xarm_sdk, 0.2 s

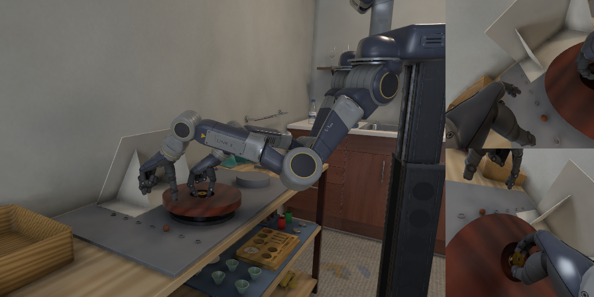R 569 115 80, -2 0 -100, 98 21 -1, 23, tips 14 27 124, 23 66 125, 6 64 124, -9 40 58, -21 40 52. L 642 300 137, 0 0 -100, -95 32 0, 92, tips 15 7 124, 24 -101 126, 6 -101 125, -10 -40 66, -22 -39 60. Base. Camera 269 1132 455, 22 -96 -20, -97 -22 1
right.set_servo_cartesian([569.4, 115.1, 80.5, -179.2, -0.3, 102.0])
right.set_gripper_position(203)
right.move_thumb(13.7, 27.0, 123.8)
right.move_index(23.2, 65.8, 124.7)
right.move_middle(5.5, 64.1, 124.3)
right.move_ring(-9.3, 40.1, 57.9)
right.move_little(-21.0, 39.5, 52.5)
left.set_servo_cartesian([641.6, 299.7, 137.0, 179.8, -0.2, -108.9])
left.set_gripper_position(818)
left.move_thumb(15.1, 6.6, 124.1)
left.move_index(23.8, -100.5, 125.6)
left.move_middle(6.0, -100.9, 125.0)
left.move_ring(-10.0, -40.0, 65.8)
left.move_little(-21.7, -39.3, 59.7)
base.move(0.0, 0.0, 0.0)

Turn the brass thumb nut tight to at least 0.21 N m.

right.set_servo_cartesian([568.7, 117.4, 80.7, -179.7, -0.2, 84.8])
right.set_gripper_position(79)
right.move_thumb(14.2, 29.0, 123.3)
right.move_index(23.2, 64.8, 124.2)
right.move_middle(5.5, 63.6, 123.8)
right.move_ring(-9.4, 40.6, 57.4)
right.move_little(-20.6, 39.4, 52.6)
left.set_servo_cartesian([641.9, 299.9, 136.9, 179.8, -0.1, -108.8])
left.set_gripper_position(821)
left.move_thumb(15.0, 6.8, 124.0)
left.move_middle(6.0, -100.6, 125.0)
left.move_ring(-10.0, -40.7, 66.1)
left.move_little(-21.0, -39.1, 58.9)
